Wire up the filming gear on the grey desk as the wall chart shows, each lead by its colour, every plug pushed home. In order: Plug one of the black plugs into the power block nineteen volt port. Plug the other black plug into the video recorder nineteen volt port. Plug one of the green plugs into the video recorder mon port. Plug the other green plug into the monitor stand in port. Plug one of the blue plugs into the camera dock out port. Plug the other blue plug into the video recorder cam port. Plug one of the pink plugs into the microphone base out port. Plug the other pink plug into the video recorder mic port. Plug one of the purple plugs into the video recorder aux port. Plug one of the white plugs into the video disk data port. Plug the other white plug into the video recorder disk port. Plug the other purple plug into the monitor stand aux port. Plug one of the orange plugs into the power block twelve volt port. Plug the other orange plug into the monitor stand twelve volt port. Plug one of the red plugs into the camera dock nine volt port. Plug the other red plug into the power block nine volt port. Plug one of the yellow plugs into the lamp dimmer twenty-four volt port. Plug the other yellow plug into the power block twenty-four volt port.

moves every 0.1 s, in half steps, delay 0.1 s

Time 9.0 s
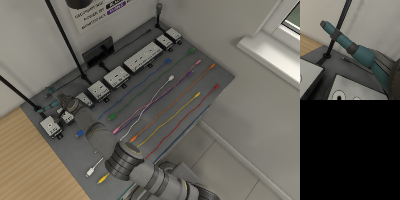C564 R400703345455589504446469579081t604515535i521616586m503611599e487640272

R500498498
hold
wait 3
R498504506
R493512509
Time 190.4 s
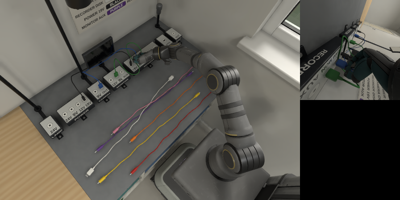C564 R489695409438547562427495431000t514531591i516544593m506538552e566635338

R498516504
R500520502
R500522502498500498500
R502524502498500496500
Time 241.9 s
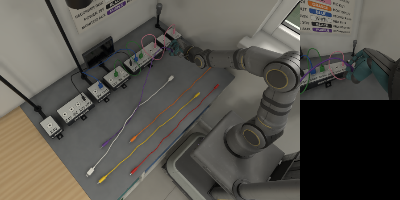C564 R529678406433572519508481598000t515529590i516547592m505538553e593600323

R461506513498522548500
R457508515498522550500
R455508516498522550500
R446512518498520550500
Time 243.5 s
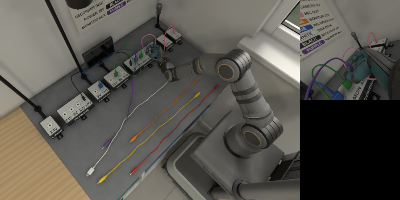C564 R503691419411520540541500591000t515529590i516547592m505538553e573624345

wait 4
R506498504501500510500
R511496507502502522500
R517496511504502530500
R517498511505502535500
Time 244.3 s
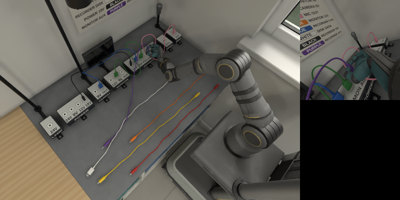C564 R504691419410517541541501591000t515529590i515547592m505538553e573625346

R513504515504500526500
R507514519
R498518520
R493522517
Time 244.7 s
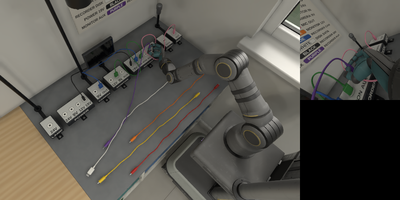C564 R505691421409502541541505591000t515529590i515547592m505538553e573629349

R487518509
R484514501
R485508493
R485504489
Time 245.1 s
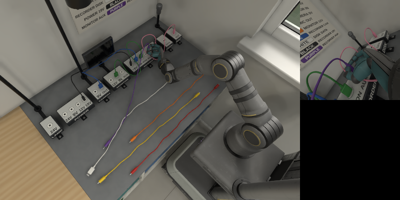C564 R504694423409501541541505591000t515529590i515547592m505538553e572632350

R489500491
hold
hold
hold
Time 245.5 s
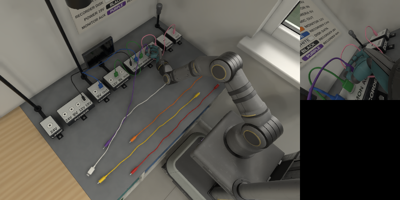C564 R502695422409501541541505591000t515529590i515547592m505538553e571633350

hold
R500500498498500500500
R498500496t505521486i506478481
R496504498496500500500
R496506502
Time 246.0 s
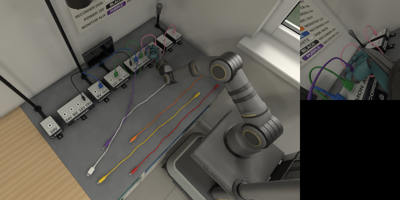C564 R502695421409502541541506591000t515529590i515547592m505538553e571633350

R495508508
R495508510
R495508510
R497506508
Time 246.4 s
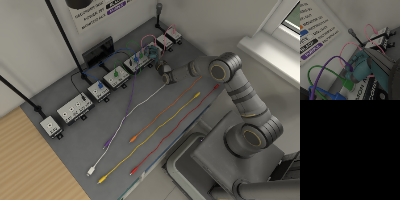C564 R501696422409502541541507591000t517529590i515546592m505538553e571634350

R500506504
R502506500
R502508496
R502508496e492504495
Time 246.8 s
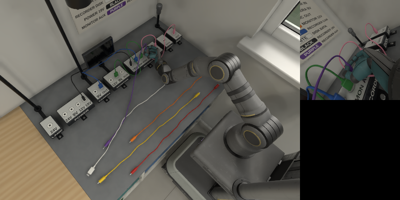C564 R501697423409502541541507591001t518529590i516546592m505538553e571635351

R500508496
Rt500522486
hold
hold
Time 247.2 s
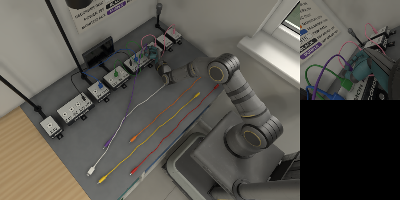C564 R501697423409502541541507591000t519529590i516546592m505538553e570635350

R500496500
R502484498
R509470487
R516458475
R516464475
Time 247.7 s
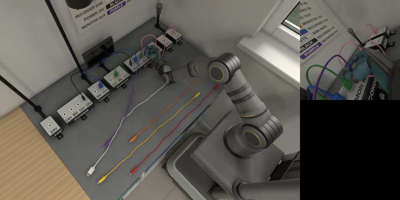C564 R501696422409503541541507591000t518529590i515546592m505538553e570634349

hold
R504490494
hold
hold
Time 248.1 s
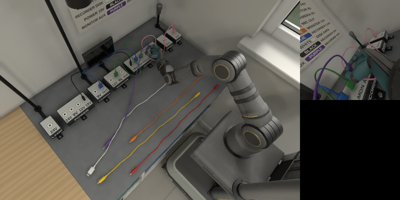C564 R503691419409502541541507591000t518529590i515546592m505538553e572629348

hold
hold
Rt499521486
hold
hold
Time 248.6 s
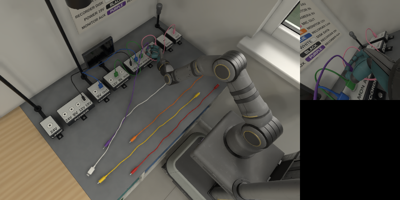C564 R503691419409502541541507591001t517529590i515547592m505538553e572629347

R498506506507500492500
R495514512513500483500
R493520515520498477500
R491522517520498475500
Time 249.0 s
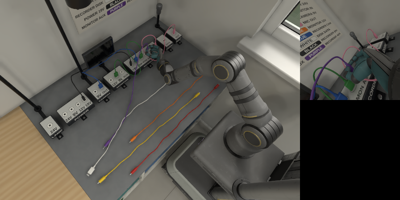C564 R503693420409505541541502591000t515529590i515547592m505538553e571630348

R493522515516498481500
R495516516
R495512514504500494500
R497508512
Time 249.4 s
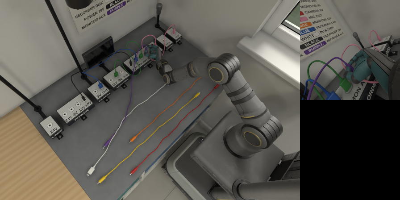C564 R501696422409510541540491591000t515529590i515547592m505538553e569633348

R497508510
R497506508
R500508504
R500510500t503523485i505478482
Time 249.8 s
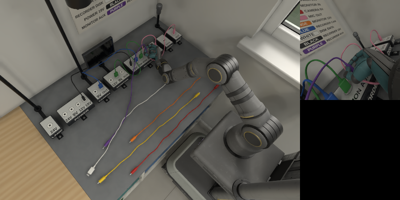C564 R501697424410511541540490591000t515529590i515547592m505538553e569635349

R502512498
R502514496
hold
R502514498
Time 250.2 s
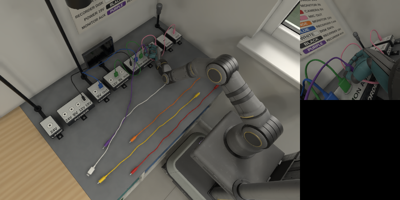C564 R501697423410510541540490591000t516529590i516547592m505538553e568636349

hold
hold
R502500502
R502486500
R509472487
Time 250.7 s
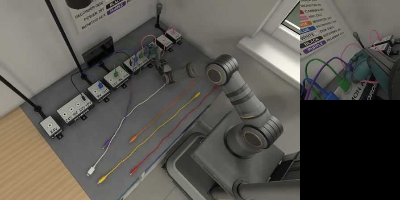C564 R501697423410510541540490591000t516529590i516547592m505538553e568636349

R514464471
R514468469
R510480479
hold
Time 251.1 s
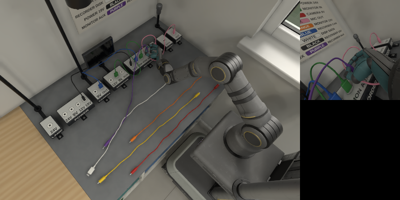C564 R502693420410511541540490591000t514529590i516547592m505538553e570630347

hold
hold
hold
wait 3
R500506504491500509500
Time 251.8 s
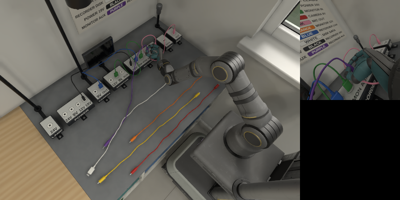C564 R503692419410511541540490591000t514529590i516547592m505538553e570629346

R497512508484502519500
R497518510478502526500
R495520512476502528500
R495518512480502523500
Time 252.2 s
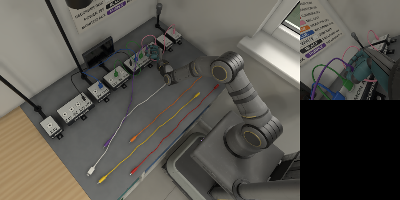C564 R502693420409506541541500591000t514529590i516547592m505538553e571630348

R495516512
R495512512
R497510510
R495506510
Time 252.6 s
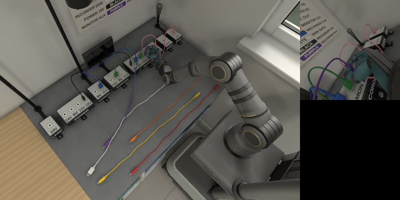C564 R501696422409501542542510590000t514529590i516547592m505538553e571633350

R497506508
R500506504
R500506500
R502508496
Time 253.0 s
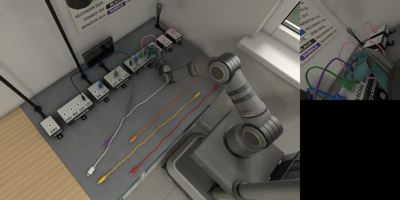C564 R501697423409501542541510590000t514529590i516547592m505538553e570635350

R502510496
hold
hold
hold
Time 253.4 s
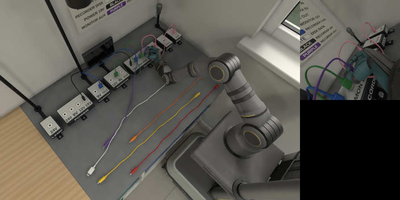C564 R501697422409501542542510590000t514529590i516547592m505538553e570635350

hold
R500512498497498492500
R498518498493498483500
R498524498490498475500
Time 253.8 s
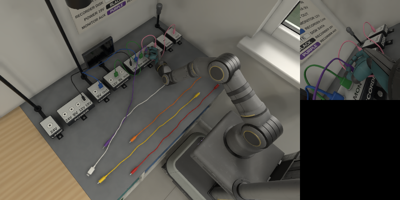C564 R501698422409502541541510591000t514529590i516547593m505538553e570635350

R498528498488500473500
R500526498490500479500i505477481
hold
hold
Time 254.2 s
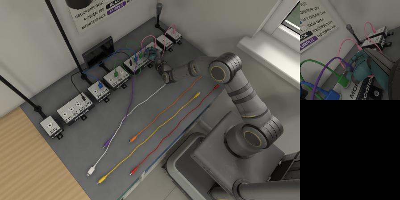C564 R501700422410515541542509590000t515529590i516547593m505538553e570633349

hold
hold
R500508500
R500500502t502518490i503482487m500500502
R500494502t501507497i501494495m500499506
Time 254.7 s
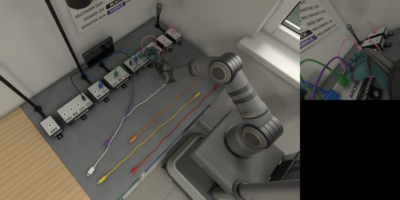C564 R501700422410516541542509590000t515529590i516547593m505538553e570633349

R500490502498500498500t500499500i499504499m500500507
R500482500t500498500i499505499m500500505
R500476502t500497501i499505499m500500505
R500478502
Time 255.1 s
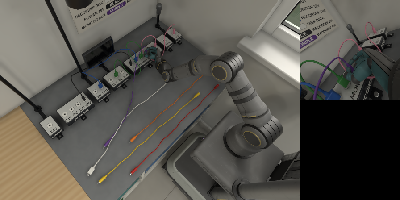C564 R501699422410518540542509590004t514528590i515551592m505537560e571631348

Ri500501500m500500502
R500494500
Rt500501499i500499500
Rt500501500
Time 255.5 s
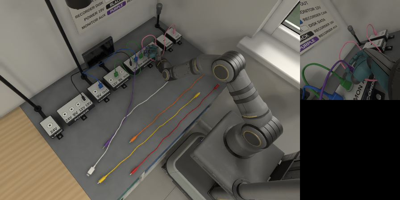C564 R501697422410518540542509590006t514526591i515553592m505537562e571629348

Rt500501500
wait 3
R517492493t499494500i499506500
R533482487t499492500i499507500
R552460474496500498500
R561438467492498495500
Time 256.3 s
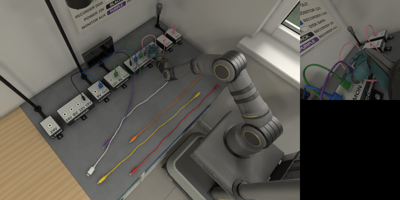C564 R502696422410518540542509590011t514523591i514556592m505537562e572628347

R563414459483496487500t500499500
R560402455474490478500
R556412452472482470500
R552432452475474466500
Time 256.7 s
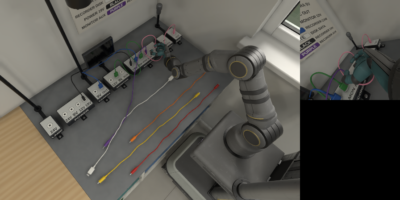C564 R511686416411524538542513590016t514519591i514559592m505537562e580614340

R548460456481466462500
R541480461489462461500
R537494467495458461500
R530500470501458462500
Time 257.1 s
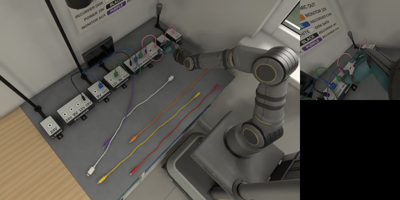C564 R518678408412544521531517594016t514519591i514559592m505537562e591603330

R528504476505456464500
R524506478509456465500
R520506479511456465500
R518506481513458465500
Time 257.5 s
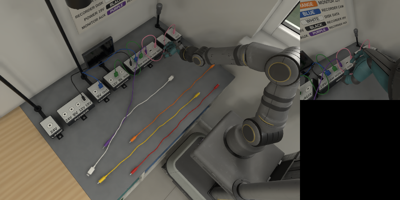C564 R523679403420560503512512599016t514519591i514559592m505537562e598601329

R515506483515458465500
R515508483517460465500
R513506483519460465500
R513506483519460465500
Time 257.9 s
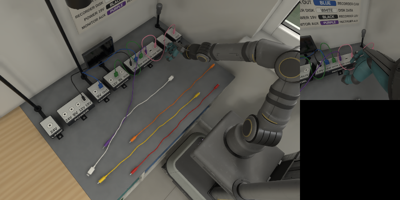C564 R526680400433574491492505600016t514519591i514559592m505537562e606602332

R513508483521460466500
R513508483521460466500
R511510483521460466500
R512512481521462466500
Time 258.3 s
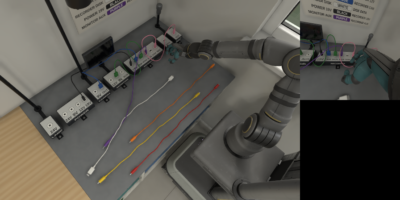C564 R529682397450586487472498596016t514519591i514559592m505537562e613604335

R512514481521462466500
R512514481523464466500
R512518479523464464500
R512520479525464464500e498498500
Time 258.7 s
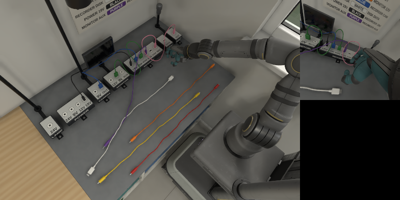C564 R531684394469594489453495588016t514519591i514559592m505537562e616606337

R512524477525464464500e492496497
R514528477525464464500
R512534477525466464500
R512538479525468464500
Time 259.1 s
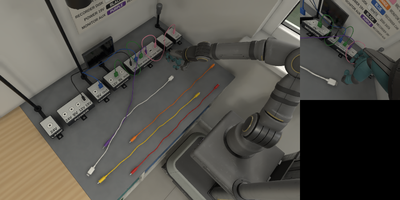C564 R533688391489599498436495577016t514519591i514559592m505537562e615605336

R507540483523470466500
R505540488520476472500
R502542494514482481500
R502542498509490489500
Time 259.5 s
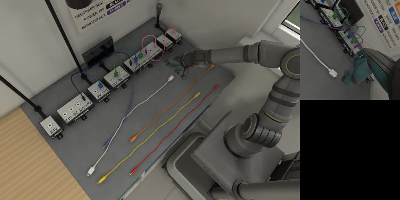C564 R535694388506599509424499565016t514519591i514559592m505537562e610604335

R500532498
hold
hold
hold
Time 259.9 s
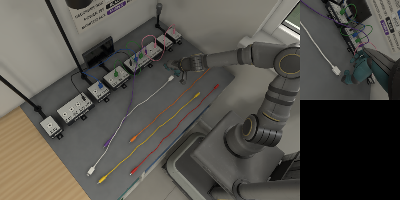C564 R536699388511599513421500562016t514519591i514559592m505537562e607605336

hold
hold
hold
R500516500500502500500
R500532498500504500500e490512519
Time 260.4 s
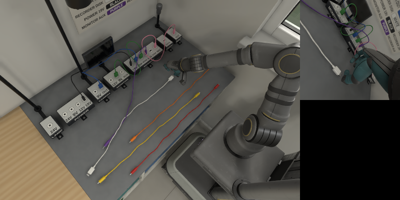C564 R536699388511598514421500562016t514519591i514559592m505537562e607605336

R500552496500508500500
R500562496500510500500
R500562496
R498556496
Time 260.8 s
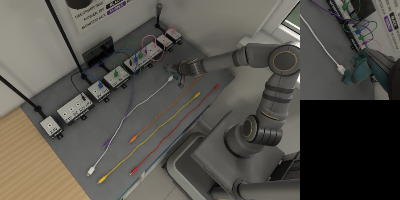C564 R536706387511598513424500565016t514519591i514559592m505537562e605607340

R500544498
R500532500
hold
hold
